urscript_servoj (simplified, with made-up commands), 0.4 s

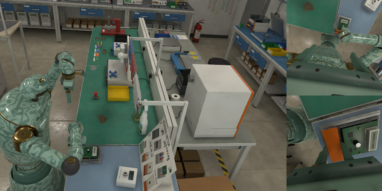R joints 101 38 -93 134 117 -106 42, 369 -119 844, 1 0 -100, 100 -2 1, 41. L joints 163 -1 -91 67 -87 139 -156, 345 -48 1255, 0 0 -100, 0 -100 0, 110. Torso joints 206. Base. Camera 554 -1220 2107, 15 80 -58, 99 -12 9
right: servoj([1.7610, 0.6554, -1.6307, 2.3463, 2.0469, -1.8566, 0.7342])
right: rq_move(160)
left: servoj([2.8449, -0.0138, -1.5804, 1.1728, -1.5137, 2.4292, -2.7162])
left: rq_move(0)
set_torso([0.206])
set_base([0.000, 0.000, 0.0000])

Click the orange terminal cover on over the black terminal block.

right: servoj([1.7255, 0.6538, -1.6454, 2.3322, 2.0042, -1.8495, 0.7205])
right: rq_move(183)
left: servoj([2.8458, -0.0167, -1.5858, 1.1639, -1.5161, 2.4344, -2.7274])
set_torso([0.205])
set_base([0.000, 0.000, 0.0001])
